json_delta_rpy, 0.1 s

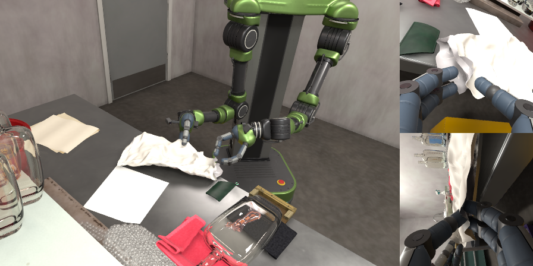R 483 -486 784, 98 -15 -16, -18 -11 -98, 0, tips 0 -6 146, 12 4 148, -12 4 148. L 583 -366 799, 48 -76 -45, -70 -63 33, 20, tips 0 19 145, 12 -19 147, -12 -18 147. Camera 1350 -570 1403, -83 13 -55, 11 99 7

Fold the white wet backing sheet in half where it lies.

{"left": {"position": {"x": 2.1, "y": -3.8, "z": -1.0}, "rotation": {"roll": 0.8, "pitch": -1.4, "yaw": -0.5}}}
